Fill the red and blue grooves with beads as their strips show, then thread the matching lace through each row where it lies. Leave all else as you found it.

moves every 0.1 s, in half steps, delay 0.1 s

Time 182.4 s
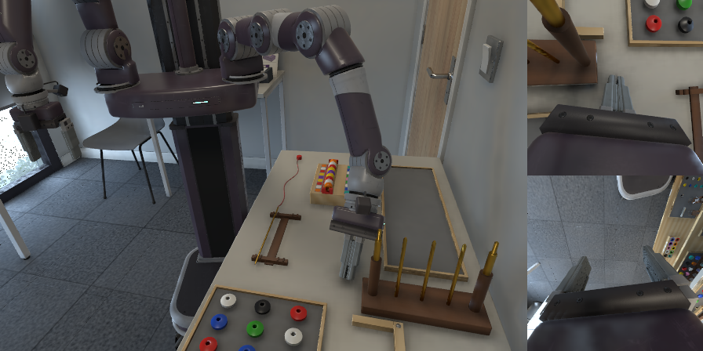C530 R366584433500600499600500497094e377466467 L530629367473580447411500546003e526523428

hold
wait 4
L499498503500500500511
hold
hold
hold
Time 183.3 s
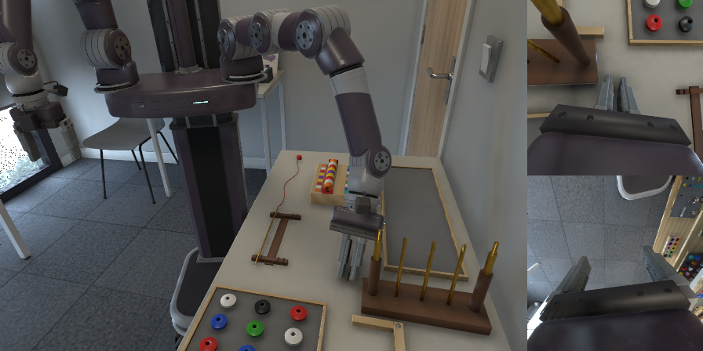C530 R366584433500600499600500497094e377466467 L530629367473580447411500546014e526523428

L498490504
L495478508502500499500
L488466523505498497500
L480456545509496495500
L466456572515494493508
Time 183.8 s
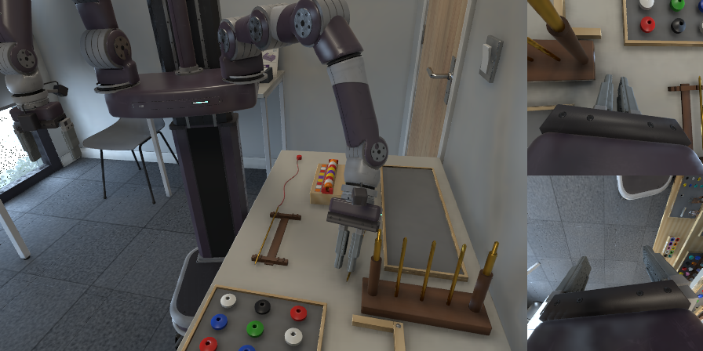C530 R366584433500600499600500497094e377466467 L529624370475582449411500545014e525518429

L455460597516492492500
L447468611517492494500
L443476618517492494500
L443486618517492494500
L443492618517494494500
